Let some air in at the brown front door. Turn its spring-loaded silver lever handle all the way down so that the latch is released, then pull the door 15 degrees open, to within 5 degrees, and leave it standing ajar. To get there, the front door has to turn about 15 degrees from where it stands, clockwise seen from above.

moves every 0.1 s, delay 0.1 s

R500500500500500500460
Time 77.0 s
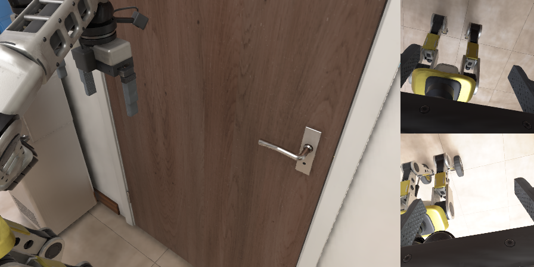C538 R455586387500600500580499440110e436553320 L403595438500600500580500440110e344552478

R502504502503504500460e507508496
R507511505508510501460e515519490
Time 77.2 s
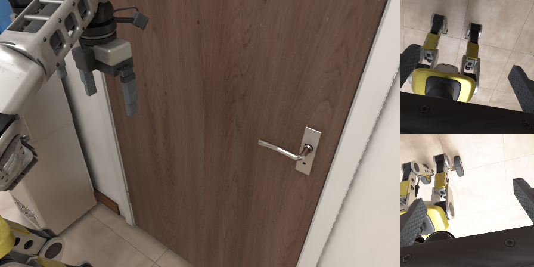C538 R455586387500600500579500439092e436553320 L403595438500600500580500440110e344552478

R512519508511514502489e516524487
R517524510512515502500e512524487
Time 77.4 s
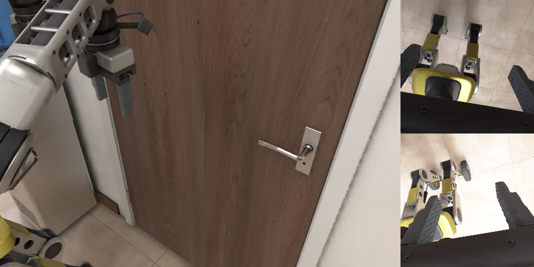C538 R457589388500600507574505433066e439556318 L403595438500600500580500440110e344552478

R519526510512515501500e509524486
R521526510513515500500
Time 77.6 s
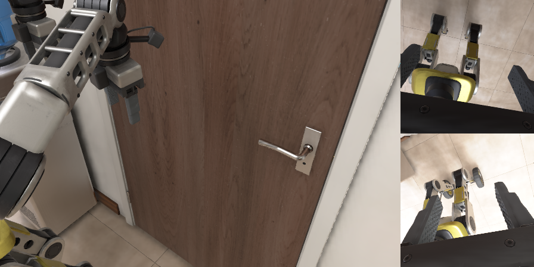C538 R461595390500599516565512425066e442562316 L403595438500600500580500440110e344552478

R522525509513515500500
R523524508512514500500
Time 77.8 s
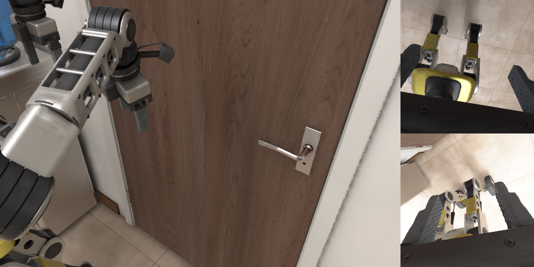C538 R465600392502597526557520420066e444567313 L403595438500600500580500440110e344552478

R525523508512514499500
R526523508513514499500e494514489
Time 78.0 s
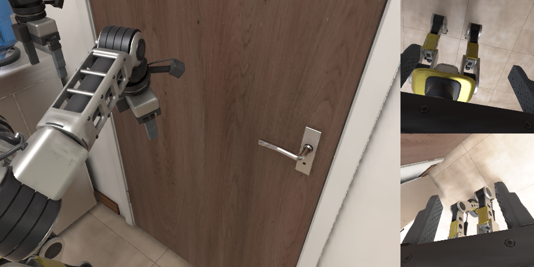C538 R470605394505594534548528417066e445572310 L403595438500600500580500440110e344552478

R526522507513515498500
R527520506513515498500
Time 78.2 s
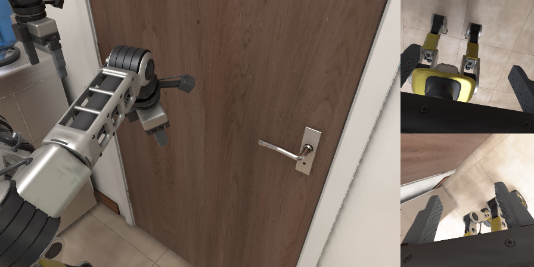C538 R476611396509590542539536415066e445576308 L403595438500600500580500440110e344552478

R528519506513514498500
R530519505514513498500
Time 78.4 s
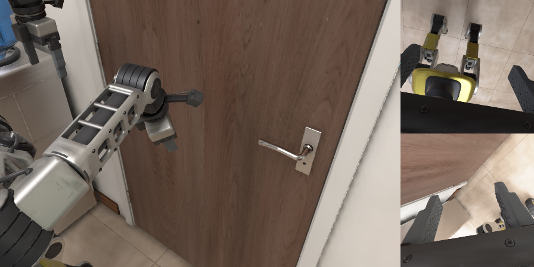C538 R482615397515586550530544415066e443577306 L403595438500600500580500440110e344552478

R530518505514513498500
R531516505514513498500
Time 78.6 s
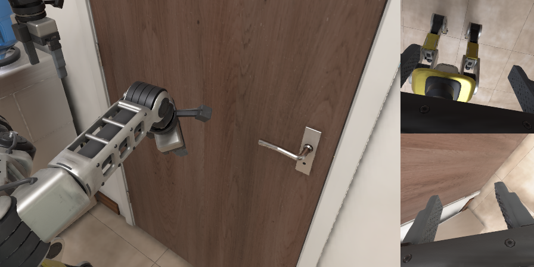C538 R488619399521580557523552418066e442579305 L403595438500600500580500440110e344552478

R531515505515513497500
R532515504515512497500
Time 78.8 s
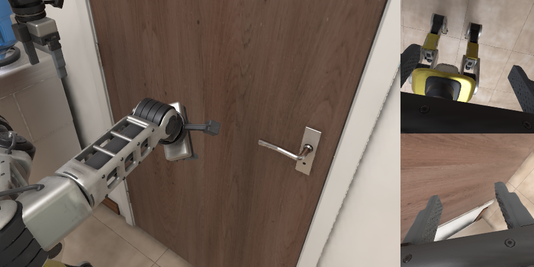C538 R495622400528573562516561422066e442580304 L403595438500600500580500440110e344552478

R532514504515511497500
R533513505516511497500
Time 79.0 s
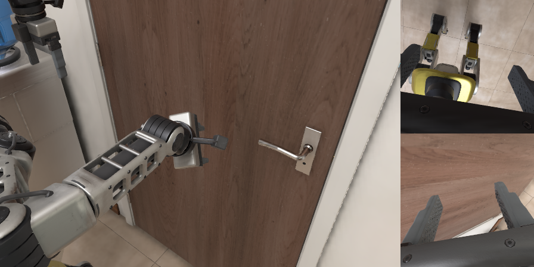C538 R501626401535565568511569428066e442581304 L403595438500600500580500440110e344552478

R533512505516511497500
R533511505517510497500
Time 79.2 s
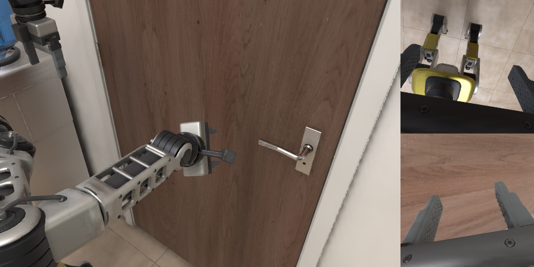C538 R508629402541556572507577436066e444583305 L403595438500600500580500440110e344552478

R533510506517509498500
R534509506517508498500
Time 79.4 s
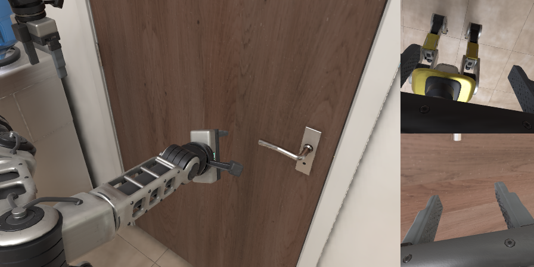C538 R515631404547546575504584446066e447584306 L403595438500600500580500440110e344552478

R534508507518507498500
R534506508519507498500
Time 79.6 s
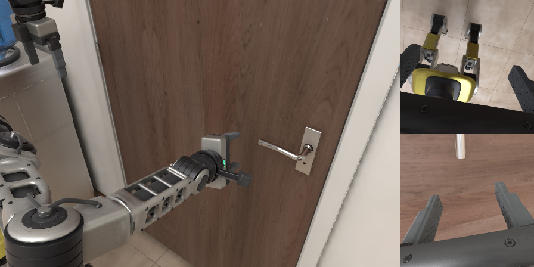C538 R522633405552535578502590457066e452587309 L403595438500600500580500440110e344552478

R534505509518506499500
R533505510518505499500
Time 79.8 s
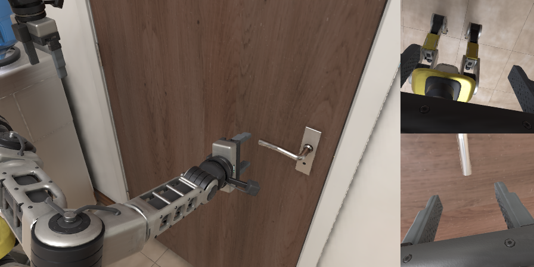C538 R530634407556523580502596471066e456592311 L403595438500600500580500440110e344552478

R531504512519505500500
R529503514519505501500
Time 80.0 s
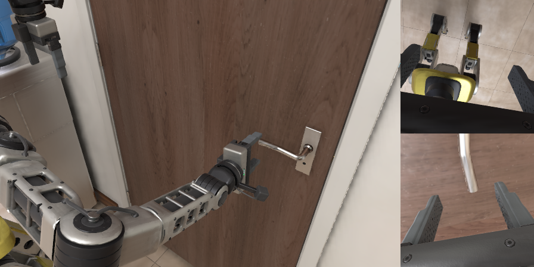C538 R536635410558512580501599484066e461597315 L403595438500600500580500440110e344552478

R527502516514504501500
R523502516506502500500
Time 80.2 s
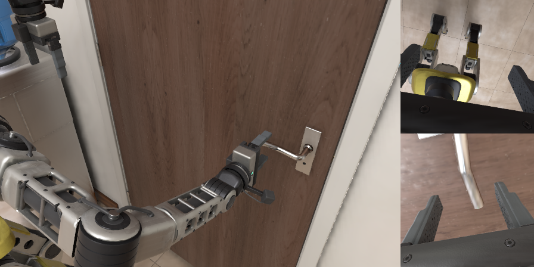C538 R542635413561502579500600497066e465602320 L403595438500600500580500440110e344552478

R518501515
R513500512
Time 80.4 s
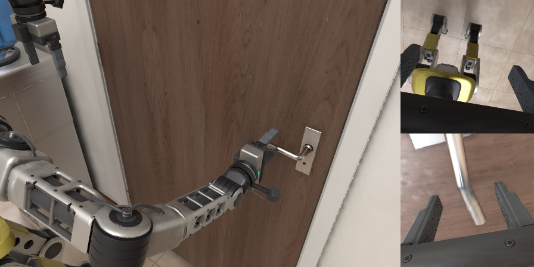C538 R547636417562500579500600500066e468606324 L403595438500600500580500440110e344552478

R507500507
hold
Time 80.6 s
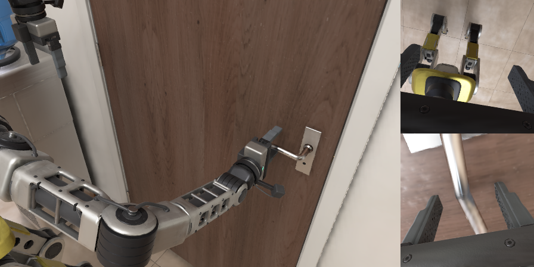C538 R549636419562500579500600500066e470609327 L403595438500600500580500440110e344552478

hold
R500500500500500500460
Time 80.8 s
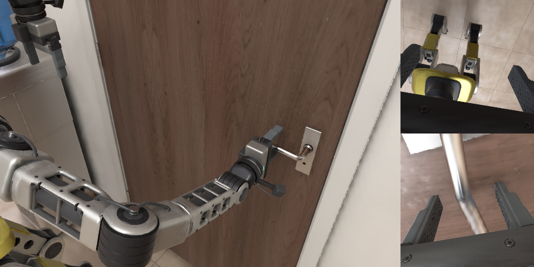C538 R550636419562500579500600500066e470609328 L403595438500600500580500440110e344552478

R501502500500500500460
R501503500500500500460
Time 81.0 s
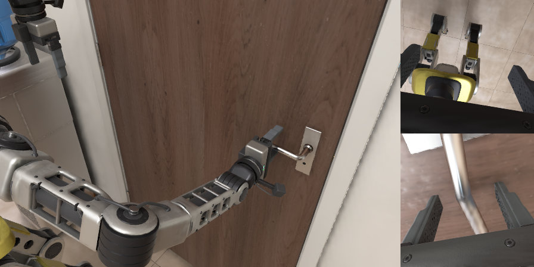C538 R550636419562500579500600500066e470609328 L403595438500600500580500440110e344552478

R501503499500500500464
R500502499499500499500
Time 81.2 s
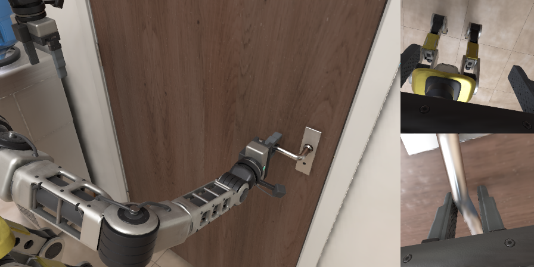C538 R550637419562500579500600500019e470609328 L403595438500600500580500440110e344552478

R500504499497500496500
R501508499494500492500
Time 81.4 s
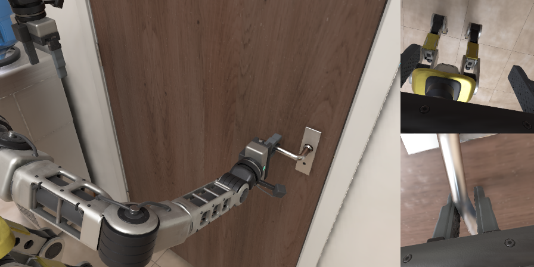C538 R550637419562500579503600498018e470609328 L403595438500600500580500440110e344552478

R501514499491500489500
R502520499489500488500
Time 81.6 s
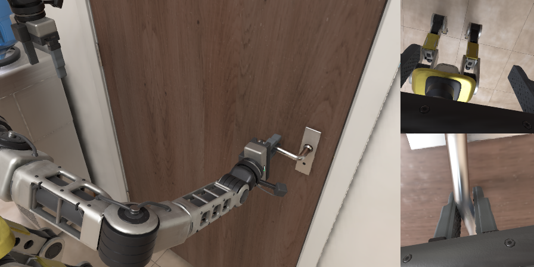C538 R550637419562499579511599493016e470610328 L403595438500600500580500440110e344552478

R503522498488500487500
R504522497488500487500
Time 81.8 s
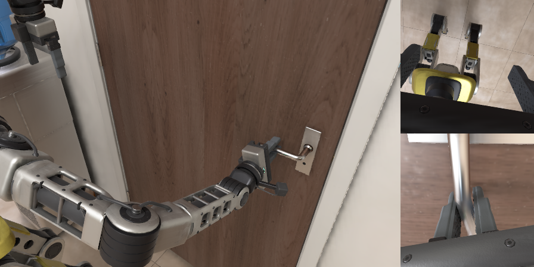C538 R550640419561498579523596484016e471611329 L403595438500600500580500440110e344552478

R505522495488500487500
R507521494489501487500
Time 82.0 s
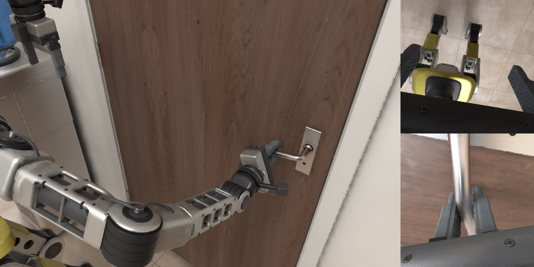C538 R551642419561498579534591476016e471612330 L403595438500600500580500440110e344552478

R508521493489501487500e503504507
R509520493489501488500
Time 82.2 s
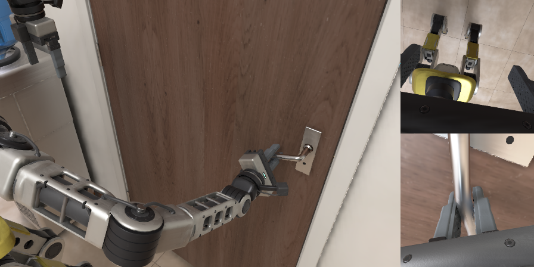C538 R551645418561498579545583468016e472613331 L402595439500600500580500440110e344552478

R509518492491501490500
R509516492492501492500
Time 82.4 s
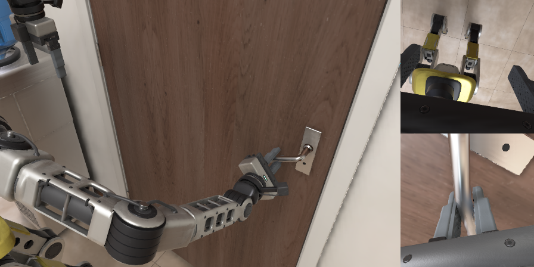C538 R553648417561498579554575461016e472614332 L402595439500600500580500440110e344552478

R509514493494501494500
R508512493496501497500
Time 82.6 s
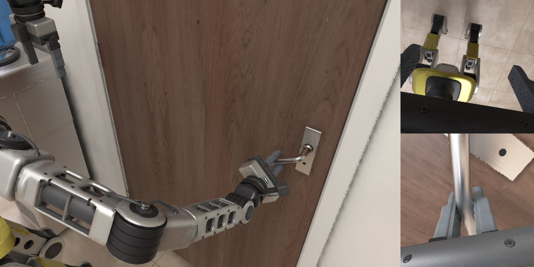C538 R553649417561498579559568457016e472615333 L402595439500600500580500440110e344552478

R507511494498501499500
hold
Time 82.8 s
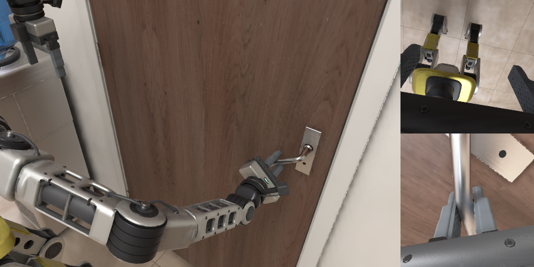C538 R553649417560497580561567456016e473615334 L402595439501600500580499440110e344552478

R507511494498501500500
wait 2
R504511490498502500500
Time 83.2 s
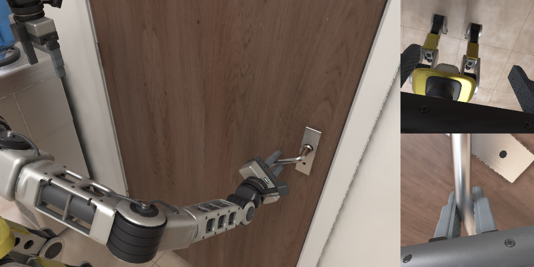C538 R553649417560497580561566457016e473615334 L402595439501600500580500440110e344552478

R500511485498503500500
R494511477498504501500
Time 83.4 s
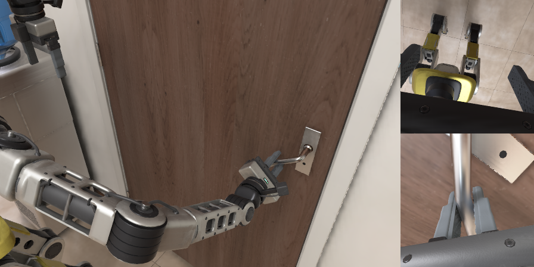C538 R553649416561497579561566456016e473615333 L402595439500600500580500440110e344552478

R488511471498505501500
R483510468500506503500
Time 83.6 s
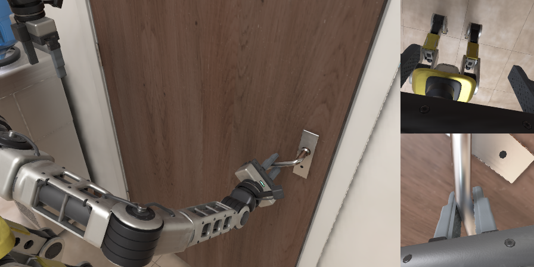C538 R550649413563497578560566454016e471613331 L402595439500600500580500440110e344552478

R478508468503506506500
R474504469507506511500
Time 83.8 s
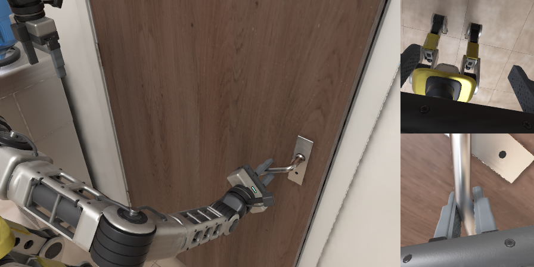C538 R545649407566497575557567452016e469610326 L402595439500600500580500440110e344552478

R471500472512506516500
R470498474514505518500
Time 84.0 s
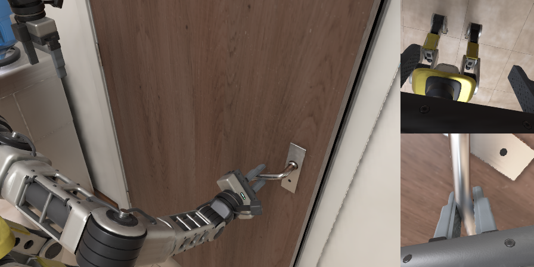C538 R539648402570497571551573454016e466605321 L403595439500600500580500440110e344552478

R470498475515505517500
R471498477515505517500
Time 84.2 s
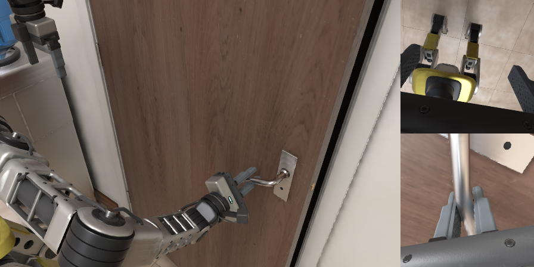C538 R533646398572497569543580458016e463599317 L402595439500600500580500440110e344552478

R473497479516505517500
R476496482516504517500
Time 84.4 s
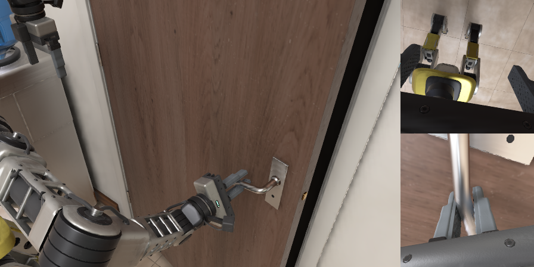C538 R525643392576497565532589467016e459594314 L402595439500600500580500440110e344552478

R480496485516503516500
R485497489515502515500
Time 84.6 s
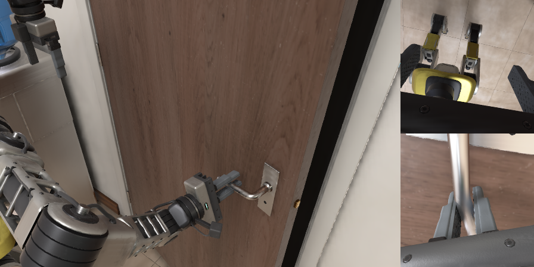C538 R520641389578498562522594475016e456590312 L403595439500600500580500440110e344552478

R489498492514501514500e489493493
R493500494512500512500e491496494
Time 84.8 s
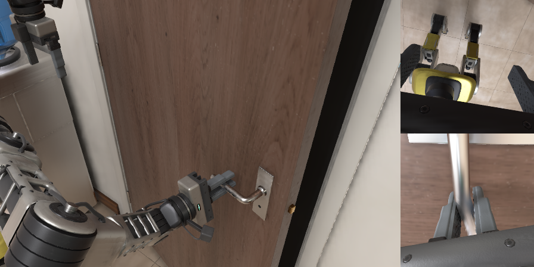C538 R517638387580498560515598484016e453587310 L403595439500600500580500440110e344552478

R495501496510500510500e493497495
R498502498509499509500
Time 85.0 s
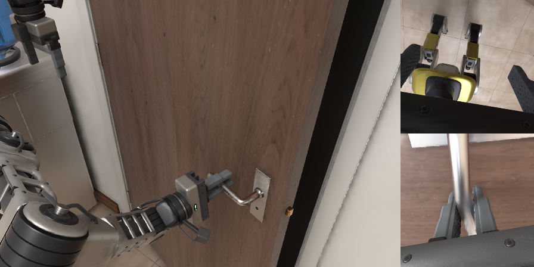C538 R516637386580498560510599490016e451586309 L403595439500600500580500440110e344552478

R499502499508499509500
hold
